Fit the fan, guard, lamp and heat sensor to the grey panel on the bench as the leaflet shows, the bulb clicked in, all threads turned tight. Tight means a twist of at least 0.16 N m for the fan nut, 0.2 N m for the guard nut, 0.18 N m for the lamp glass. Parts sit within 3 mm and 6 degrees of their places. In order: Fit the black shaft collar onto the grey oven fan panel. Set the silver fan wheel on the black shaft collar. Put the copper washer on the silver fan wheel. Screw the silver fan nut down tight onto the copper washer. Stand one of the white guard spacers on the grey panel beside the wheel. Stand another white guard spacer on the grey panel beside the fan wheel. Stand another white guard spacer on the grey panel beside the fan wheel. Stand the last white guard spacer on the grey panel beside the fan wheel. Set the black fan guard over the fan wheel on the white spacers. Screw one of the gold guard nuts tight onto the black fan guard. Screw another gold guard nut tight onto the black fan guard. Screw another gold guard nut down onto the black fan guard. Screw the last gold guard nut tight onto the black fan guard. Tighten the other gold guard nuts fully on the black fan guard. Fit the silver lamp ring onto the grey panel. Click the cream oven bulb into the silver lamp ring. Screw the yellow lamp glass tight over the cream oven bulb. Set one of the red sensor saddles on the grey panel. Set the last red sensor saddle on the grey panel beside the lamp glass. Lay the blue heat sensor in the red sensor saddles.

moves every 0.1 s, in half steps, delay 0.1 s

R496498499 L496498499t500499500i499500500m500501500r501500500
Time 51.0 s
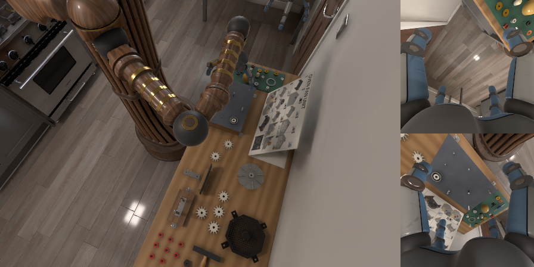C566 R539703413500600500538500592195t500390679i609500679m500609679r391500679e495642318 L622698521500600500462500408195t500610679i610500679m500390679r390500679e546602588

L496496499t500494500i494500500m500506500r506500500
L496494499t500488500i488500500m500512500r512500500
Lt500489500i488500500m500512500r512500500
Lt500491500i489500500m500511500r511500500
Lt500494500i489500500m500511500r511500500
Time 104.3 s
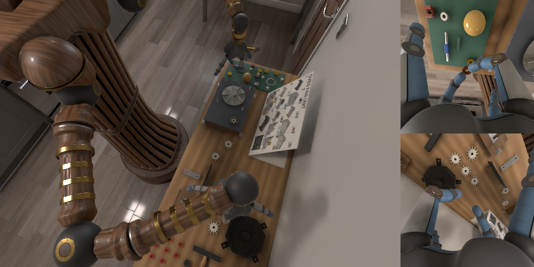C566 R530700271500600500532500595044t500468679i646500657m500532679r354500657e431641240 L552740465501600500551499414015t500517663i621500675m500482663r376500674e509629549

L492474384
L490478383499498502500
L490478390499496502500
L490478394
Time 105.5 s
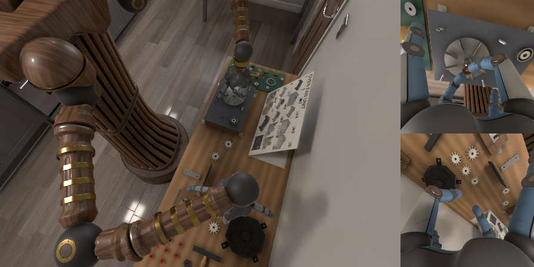C566 R530700271500600500532500595044t500468679i646500657m500532679r354500657e430641240 L550737419501600500555500417015t500517663i621500675m500482663r376500674e533634518

hold
hold
hold
L500500506
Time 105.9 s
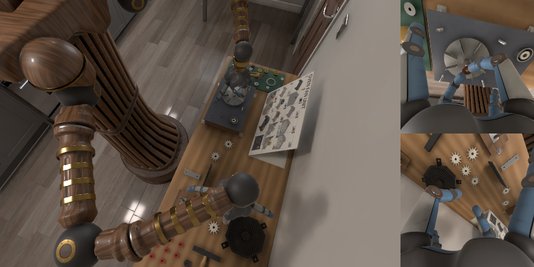C566 R530700271500600500532500595044t500468679i646500657m500532679r354500657e430641240 L550737419501600500555499417015t500517663i621500675m500482663r376500674e533634518

hold
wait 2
L497500501
L497506501
L497510503
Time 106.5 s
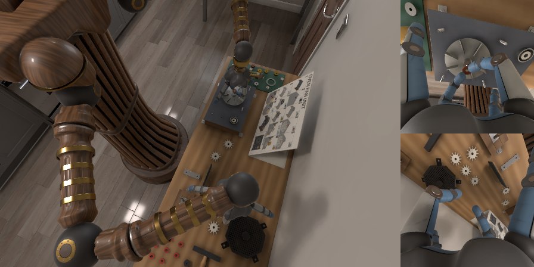C566 R530700271500600500532500595044t500468679i646500657m500532679r354500657e430641240 L550737419501600500555499417015t500517663i621500675m500482663r376500674e533635518

L499510504
L499510502
L499510502
L499510504
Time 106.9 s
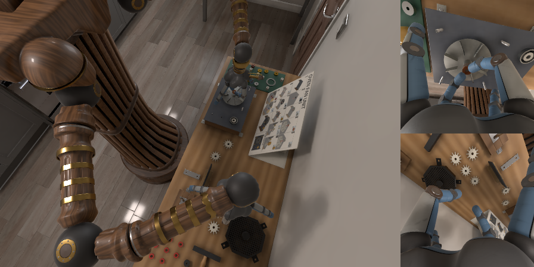C566 R530700271500600500532500595044t500468679i646500657m500532679r354500657e430641240 L550740419501600500555499417015t500517663i621500675m500482663r376500674e533636518

L499510504
L497508503
L497504501
hold
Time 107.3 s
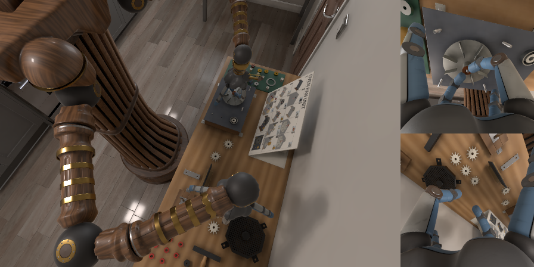C566 R530700271500600500532500595044t500468679i646500657m500532679r354500657e430641240 L550742420501600500555499417015t500517663i621500675m500482663r376500674e533637518

L499498504
hold
hold
hold
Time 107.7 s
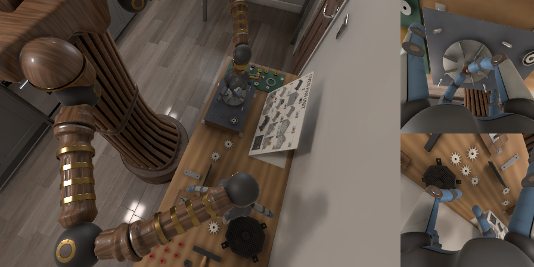C566 R530700271500600500532500595044t500468679i646500657m500532679r354500657e430641240 L550742420501600500555499417015t500517663i621500675m500482663r376500674e533637518

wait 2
Lt500497498m501505497r497500498
Lt500499500m500501500r499500500
Lt500501500m500499500
Lt500502500m500498500
Lt500503500m500497500
L497500501t500503500m500496500r502500501
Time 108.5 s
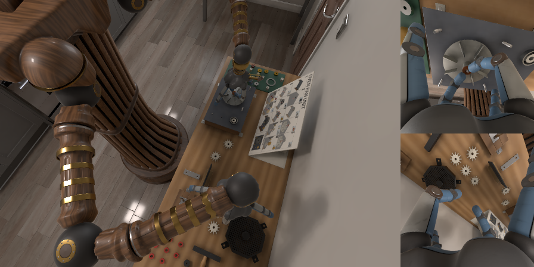C566 R530700271500600500532500595044t500468679i646500657m500532679r354500657e430641240 L550741420501600500555499417017t500518663i621500675m500481663r376500674e533637518

Lt500506500i511500493m500495500r490500494
Li515500491r486500491
Li515500490
Li513500490r490500492
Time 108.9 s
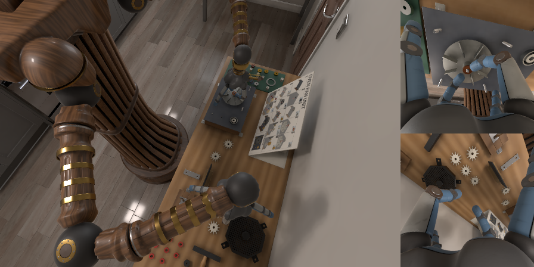C566 R530700271500600500532500595044t500468679i646500657m500532679r354500657e430641240 L550742420501600500555499417028t500524663i633500668m500476663r366500668e533637517

L499490502i505500495
L499472502i507500495r495500496
L499452504
L497436503
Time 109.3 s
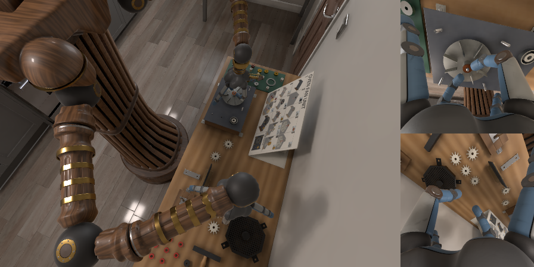C566 R530700271500600500532500595044t500468679i646500657m500532679r354500657e430641240 L550738420501600500555499417029t500524663i637500666m500475663r362500665e533633518

L497432501i505500496r495500496
L497440501501500503500i505500496r495500495
L499456502i505500496
L499478502i504500496r496500496
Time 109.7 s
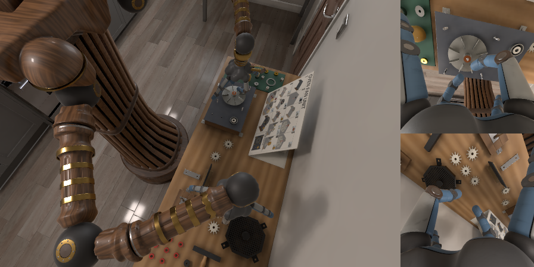C566 R530700271500600500532500595044t500468679i646500657m500532679r354500657e430641240 L549725420500600500555500417029t500524663i642500662m500475663r358500661e532627519

Li503500497
hold
hold
Lt500502502m500498502
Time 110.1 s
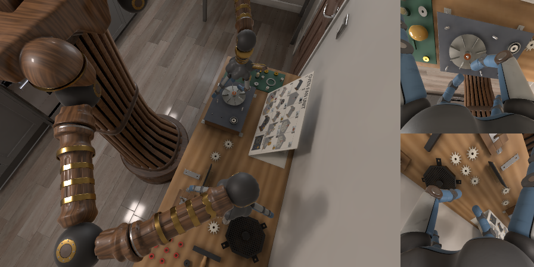C566 R530700271500600500532500595044t500468679i646500657m500532679r354500657e430641240 L550723420500600500555500417029t500524663i646500658m500475663r358500661e532625519

Lt500517511m500483511
Lt500543519m500454520
Lt500571515m500432516
Lt500562506m500435506
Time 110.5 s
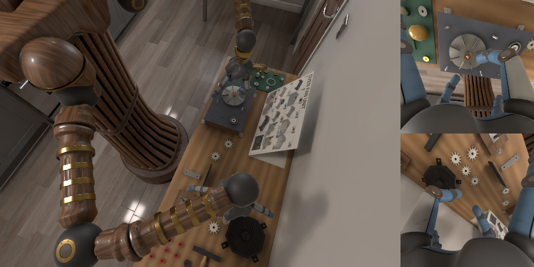C566 R530700271500600500532500595044t500468679i646500657m500532679r354500657e430641240 L550723420500600500555500417110t500565682i646500658m500436683r358500661e532625519

Lt500544497m500454496
hold
hold
Lm500497499
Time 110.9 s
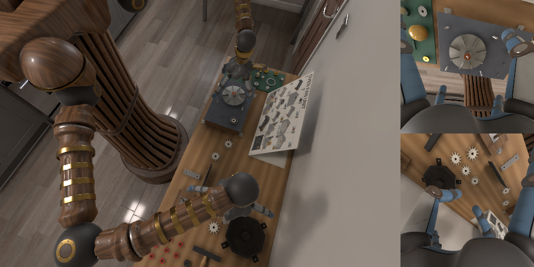C566 R530700271500600500532500595044t500468679i646500657m500532679r354500657e430641240 L550723420500600500555500417195t500609679i646500658m500391679r358500661e532625519

hold
hold
L504498506t500491500m500505500r496500496
L509498510500498500500t500487500m500511500
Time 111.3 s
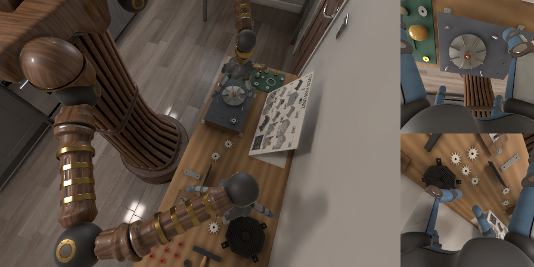C566 R530700271500600500532500595044t500468679i646500657m500532679r354500657e430641240 L550723420500600500555500417195t500608679i646500658m500391679r358500661e532625519

L514498514501494498500m500512500
L515498516501490498500t500492500m500511500
L518496520501488498500t500495500m500511500
L524496522501486498500t500496500m500511500
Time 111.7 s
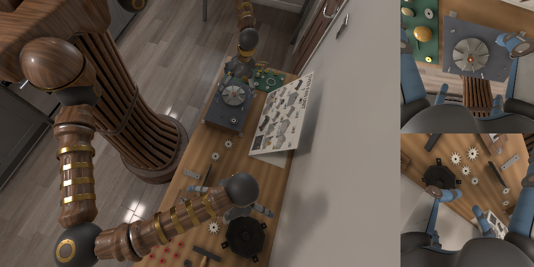C566 R530700271500600500532500595044t500468679i646500657m500532679r354500657e430641240 L554722423500600501561500420168t500594679i646500658m500406679r359500662e531625521

L530496524501484498500t500495500m500511500
L531496526501482498500t500493500m500512500
L533496527501482498500t500492500m500512500
L534496530501482498500t500492500m500512500
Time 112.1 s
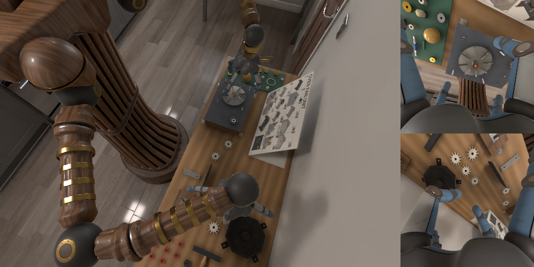C566 R530700271500600500532500595044t500468679i646500657m500532679r354500657e430641240 L561722428501600502571500429147t500587679i646500658m500420679r359500662e529624523

L532496529501482498500t500493500m500512500
L534496528503480497500t500493500m500512500
L534496528503480497500t500492500m500512500
L534496528501482498500t500491500m500512500
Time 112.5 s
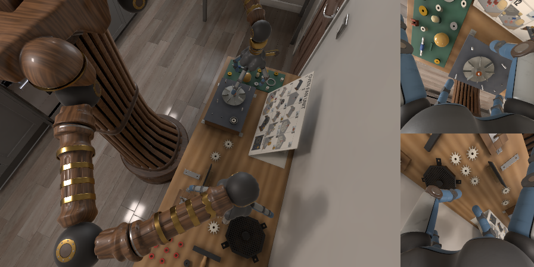C566 R530700271500600500532500595044t500468679i646500657m500532679r354500657e430641240 L569721434502600503580500440124t500577679i646500658m500434679r359500662e528623525

L533498527501482498500t500491500m500512500
L532502529503480499500t500490500m500512500
L532506529503480499500t500489500m500512500
L533510527501482498500t500488500m500512500
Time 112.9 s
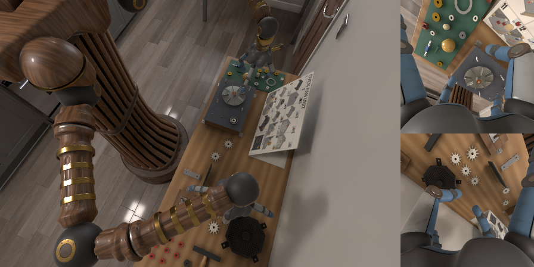C566 R530700271500600500532500595044t500468679i646500657m500532679r354500657e430641240 L576722439502600505587501451101t500567679i646500658m500446679r359500662e528623526

L533514527501482496500t500487500m500512500
L529518526503480497500t500487500m500513500
L526524522503480499500t500487500m500513500
L523530519503482499500t500487500m500513500
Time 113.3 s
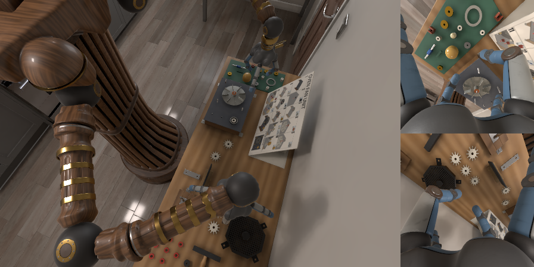C566 R530700271500600500532500595044t500468679i646500657m500532679r354500657e430641240 L583725445502600507594500465071t500551679i646500658m500461679r359500662e528625526

L518534515503482499500t500487499m500506499
L511534511501484498500t500487499m500506499
L508532507501484498500t500487500m500504500
L504530506503486499500t500499500m500502500
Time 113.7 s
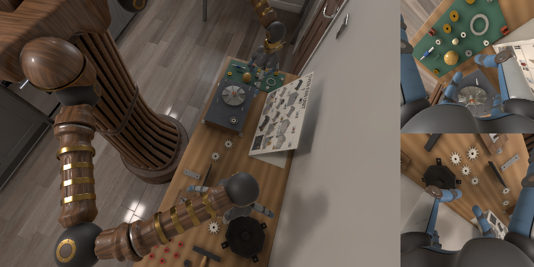C566 R530700271500600500532500595044t500468679i646500657m500532679r354500657e430641240 L587733447502600508597500478045t500535679i646500658m500470679r359500662e529629525

L502528505503488499500t500498498i497500502m500508497r497500497
L502526505501488498500t500496500i501500500m500501500r495500496
L500524504501488498500t500496499i501500500m500503499
L499522502501490498500t500494499i497500503m500505498r497500498
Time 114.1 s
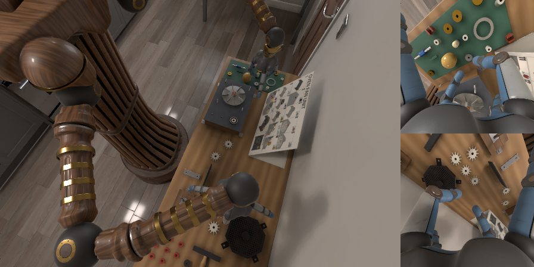C566 R530700271500600500532500595044t500468679i646500657m500532679r354500657e430641240 L588740448501600510599500489035t500529678i646500658m500475678r358500661e530634523

L497518501500494500500t500499501i501500500m500499501r496500497
L497516501500496500500t500500501m500500501
L499514502t500498499i502500498m500503499r500500499
L499510502t500499500i503500497m500498501r499500499
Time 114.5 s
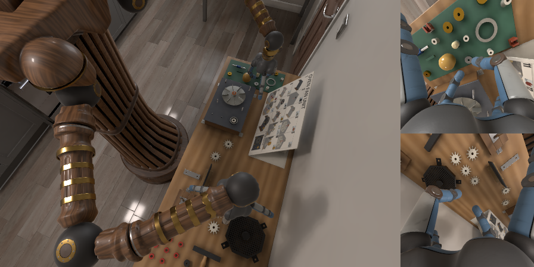C566 R530700271500600500532500595044t500468679i646500657m500532679r354500657e430641240 L588744448501600510600500492032t500527678i644500659m500476678r356500659e531636522

L497506501m500497501r498500498
L497504501i504500496r497500497
L497502501r496500496
Li505500496r496500496
